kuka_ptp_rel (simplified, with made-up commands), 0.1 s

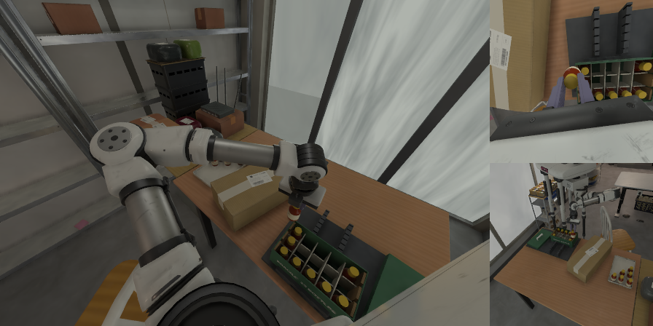R joints -22 109 80 137 83 76 -62, 477 -293 226, 15 -21 -97, -82 -57 0, 24. Torso joints 619. Base. Head -21 41. Camera 249 -30 668, 70 -26 -66, -35 -94 0

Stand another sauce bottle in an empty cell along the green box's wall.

PTP_REL {A1 3.69, A2 -0.77, A3 0.45, A4 0.87, A5 1.28, A6 0.78, A7 -2.63}
GRIP(19.9)
